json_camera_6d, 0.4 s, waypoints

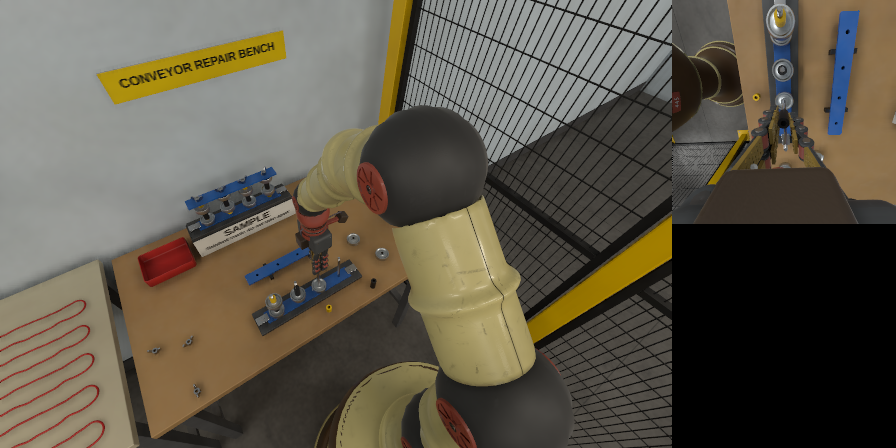R -55 115 889, -1 62 78, -54 -66 52, 15. Base. Camera 937, 0 -62 -79
{"arm": {"position": [-0.055, 0.115, 0.889], "rotation": [-0.839, 0.422, -0.343, -0.544, -0.660, 0.518], "gripper": 0.015}, "base": [0.000, 0.000, 0.000]}

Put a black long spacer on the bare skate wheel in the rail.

{"arm": {"position": [-0.055, 0.159, 0.945], "rotation": [-0.839, 0.422, -0.344, -0.544, -0.659, 0.519], "gripper": 0.009}, "base": [0.000, 0.000, 0.000]}
